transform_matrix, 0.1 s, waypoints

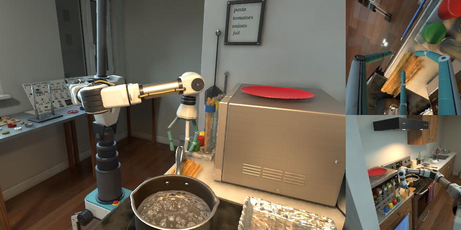R 625 -218 974, -5 -10 -99, 100 1 -6, 74, tips 0 -44 200, 37 22 200, -38 22 200. Base. Camera 949 -994 1384, -41 86 -29, 90 44 2
matrix: -0.019 0.998 -0.054 0.625 0.995 0.014 -0.101 -0.218 -0.100 -0.056 -0.993 0.974; gripper: 0.074; thumb: 0.000 -0.044 0.200; index: 0.037 0.022 0.200; middle: -0.038 0.022 0.200
base: 0.000 0.000 0.000

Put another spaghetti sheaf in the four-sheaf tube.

matrix: 0.023 0.998 -0.059 0.615 0.995 -0.029 -0.098 -0.220 -0.100 -0.057 -0.993 0.952; gripper: 0.076
